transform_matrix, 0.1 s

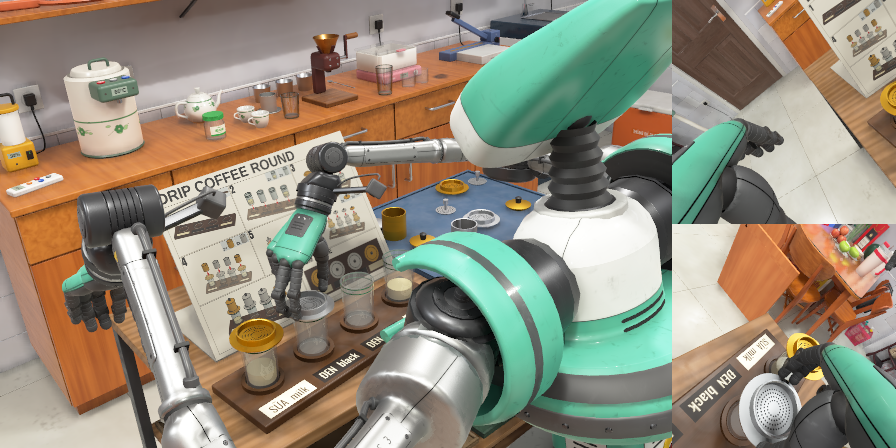R 439 138 118, 1 -1 -100, -31 95 -1, 70, tips 15 5 124, 24 90 126, 6 91 125, -10 41 63, -21 40 56. L 350 447 243, 0 0 -100, -100 1 0, 96, tips 15 12 123, 21 -106 124, 4 -106 125, -13 -107 122, -28 -104 102. Base. Camera -327 652 685, 72 -55 -43, -63 -77 -7
right matrix: -0.951 -0.308 0.009 0.439 -0.309 0.951 -0.007 0.138 -0.007 -0.009 -1.000 0.118; gripper: 0.070; thumb: 0.015 0.005 0.124; index: 0.024 0.090 0.126; middle: 0.006 0.091 0.125; ring: -0.010 0.041 0.063; little: -0.021 0.040 0.056
left matrix: -0.009 -1.000 0.004 0.350 -1.000 0.009 -0.001 0.447 0.001 -0.004 -1.000 0.243; gripper: 0.096; thumb: 0.015 0.012 0.123; index: 0.021 -0.106 0.124; middle: 0.004 -0.106 0.125; ring: -0.013 -0.107 0.122; little: -0.028 -0.104 0.102
base: 0.000 0.000 0.000

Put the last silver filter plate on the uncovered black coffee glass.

right matrix: -0.951 -0.308 0.009 0.440 -0.308 0.951 -0.007 0.138 -0.007 -0.009 -1.000 0.118; middle: 0.006 0.089 0.125; ring: -0.010 0.041 0.065; little: -0.022 0.040 0.058
left matrix: -0.009 -1.000 0.004 0.349 -1.000 0.009 0.000 0.447 0.000 -0.004 -1.000 0.243
